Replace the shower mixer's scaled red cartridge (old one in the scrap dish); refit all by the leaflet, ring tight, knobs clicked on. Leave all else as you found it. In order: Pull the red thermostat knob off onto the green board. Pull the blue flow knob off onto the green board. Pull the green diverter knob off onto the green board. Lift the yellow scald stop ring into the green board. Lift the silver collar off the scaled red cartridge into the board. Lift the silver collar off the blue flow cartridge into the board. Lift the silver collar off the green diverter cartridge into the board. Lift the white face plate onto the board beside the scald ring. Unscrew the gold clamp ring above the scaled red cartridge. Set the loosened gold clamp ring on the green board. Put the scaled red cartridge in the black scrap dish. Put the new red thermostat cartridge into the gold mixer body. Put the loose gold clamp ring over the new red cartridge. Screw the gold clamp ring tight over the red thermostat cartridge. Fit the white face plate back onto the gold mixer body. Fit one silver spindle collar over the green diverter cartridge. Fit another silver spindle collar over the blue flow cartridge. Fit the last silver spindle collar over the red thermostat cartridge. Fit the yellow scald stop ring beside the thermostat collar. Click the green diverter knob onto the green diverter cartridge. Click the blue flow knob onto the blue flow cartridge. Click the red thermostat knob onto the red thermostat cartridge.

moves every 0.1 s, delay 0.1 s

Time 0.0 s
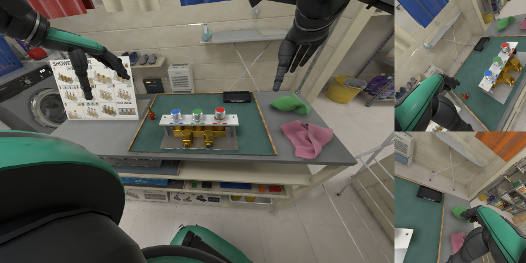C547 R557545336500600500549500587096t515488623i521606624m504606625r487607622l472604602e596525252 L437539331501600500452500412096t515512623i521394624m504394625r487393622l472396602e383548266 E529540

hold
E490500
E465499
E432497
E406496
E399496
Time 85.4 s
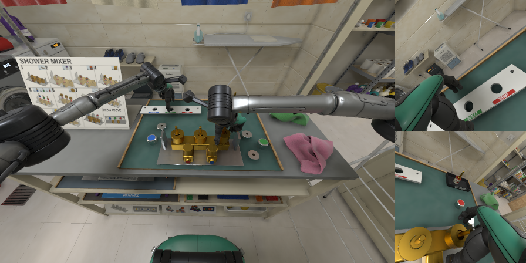C547 R527590327500600500559500581080t515499624i524594625m506594625r490540564l478539556e594532285 L469597384500600500498500400072t515497625i524410625m506410626r490460566l479461560e419548288 E501539

Rr500500502l500500503
hold
Rt499500500
Rl501500501
hold
R500500500500494500500
R500500500500474500500
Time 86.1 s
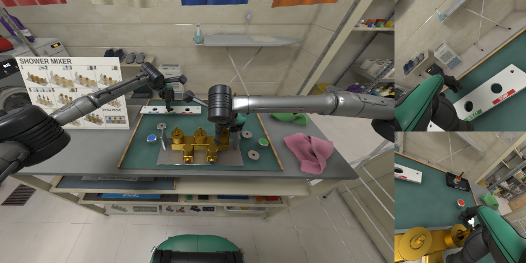C547 R527590327500600500559500581080t515499624i524594625m506594625r490540566l479539560e594532285 L469597384500600500498500400072t515497625i524410625m506410626r490460566l479461560e419548288 E501539

R501500499500455501500
R501499498500445501500
R501498501500450501500
R499496510501469501500
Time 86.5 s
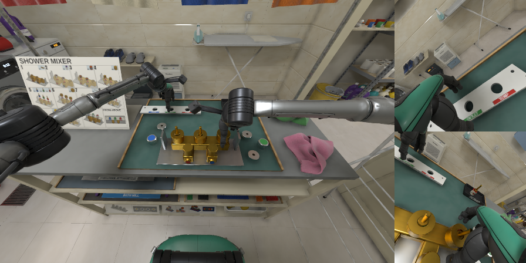C547 R527590327500600499513501599080t515500624i524594625m506594625r490540566l479539560e605531277 L469597384500600500498500400072t515497625i524410625m506410626r490460566l479461560e419548288 E501539

R495495518501488501500
R487496520
R483498518500500500500
R484499517t502504501
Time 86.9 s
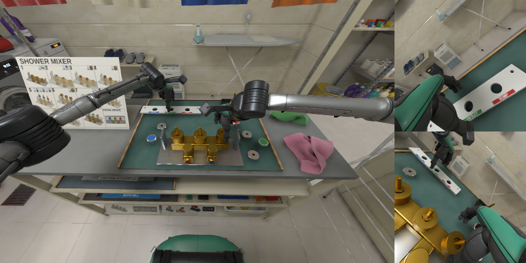C547 R525588332500600499485501599083t513496624i524594625m506594625r490540566l479539560e607531275 L469597384500600500498500400072t515497625i524410625m506410626r490460566l479461560e419548288 E501539

R489499520t501509501
R497500522t498512502
R505500522t494513501
R514501518t491512501
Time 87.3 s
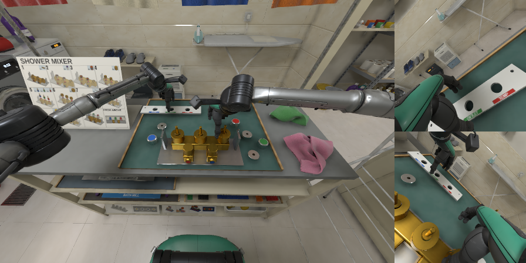C547 R520588339500600499485501599085t522494624i524594625m506594625r490540566l479539560e602531280 L469597384500600500498500400072t515497625i524410625m506410626r490460566l479461560e419548289 E501539

R520501512t488508500
R523502503t486503500
R522502495t487496499
R517502488t491493499
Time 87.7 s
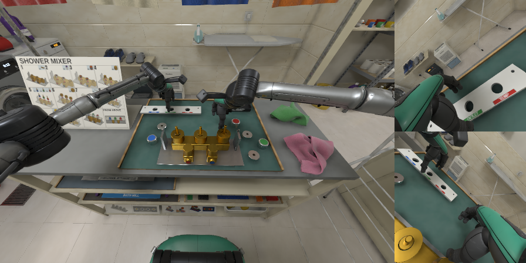C547 R524588344500600500486500599070t519509625i524594625m506594625r490540566l479539560e604531278 L469597384500600500498500400072t515497625i524410625m506410626r490460566l479461560e419548288 E501539

R511501483t495490499e513497488
R504500480t500490499
R497500480t504489500
R490500484t506492500
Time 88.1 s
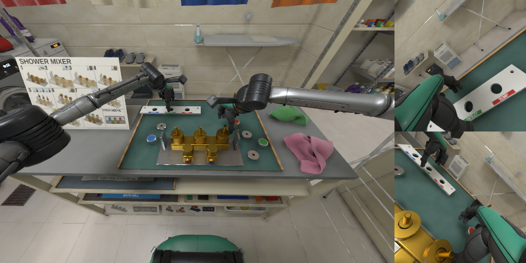C547 R530589340500600500485500599073t506506624i524594625m506594625r490540566l479539560e609531273 L469597384500600500498500400072t515497625i524410625m506410626r490460566l479461560e419548288 E501539

R484500489t509493500
R479500496t511497501
R479499503t512501501
R482499511t512506502
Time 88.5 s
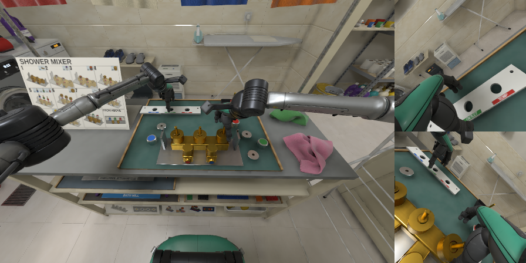C547 R525589334500600499485501599088t508491622i524594625m506594625r490540566l479539560e607531275 L469597384500600500498500400072t515497625i524410625m506410626r490460566l479461560e419548289 E501539

R488499518t508510502
R496500522t502511502
R504500521t498512502
R512500518t495511501
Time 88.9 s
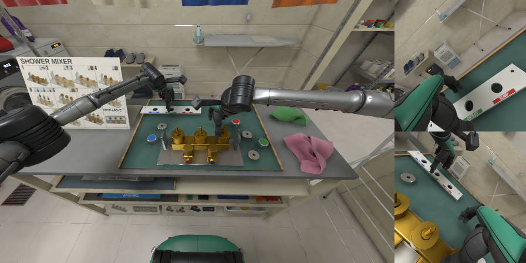C547 R520589339500600499485501599086t524493623i524594625m506594625r490540566l479539560e602531280 L469597384500600500498500400072t515497625i524410625m506410626r490460566l479461560e419548288 E501539

R518500513t493508501
R522501505t487505500
R522502497t485499500
R519502489t486493499
